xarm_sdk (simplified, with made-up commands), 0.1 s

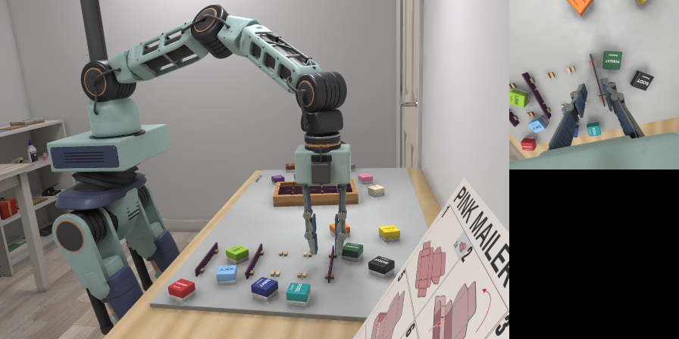R 620 -287 59, -1 0 -100, 100 1 -1, 34. Base. Camera 706 -1052 401, -26 93 -24, 97 25 -8
arm.set_servo_cartesian([619.6, -287.0, 59.2, -179.6, 0.0, 90.5])
arm.set_gripper_position(207)
base.move(0.0, 0.0, 0.0)

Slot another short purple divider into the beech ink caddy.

arm.set_servo_cartesian([620.5, -289.8, 56.2, -179.9, 0.4, 90.5])
base.move(0.0, -0.1, 0.0)
